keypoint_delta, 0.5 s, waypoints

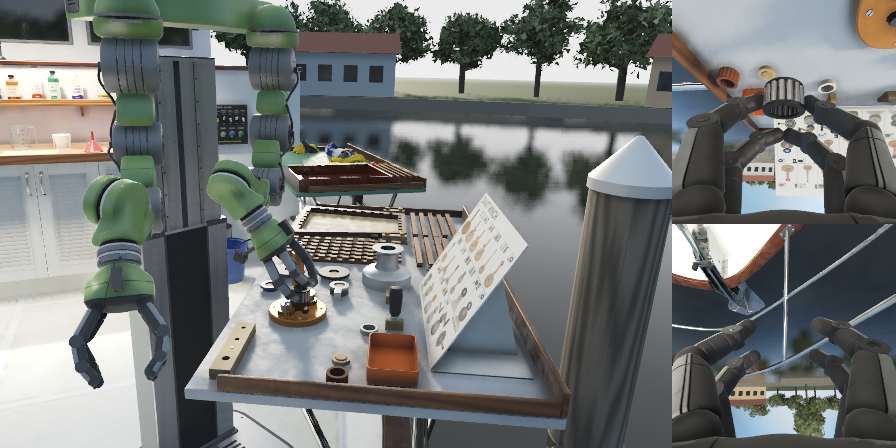R -278 398 625, 20 79 -59, 95 0 32, 54, tips 18 -35 146, 18 35 147, -18 35 147, -18 -35 147. L -51 413 969, 60 79 -13, 21 1 98, 34, tips 18 25 146, 18 -25 146, -18 -7 141, -18 6 141. Base. Camera 549, 1 28 96, 100 -2 0

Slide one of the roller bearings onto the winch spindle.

R500500500496500498504501501t500500500i500500500m500500500r500500500 L487414612498499490505499518t500483495i500525492m500504498r500497499 B500500500
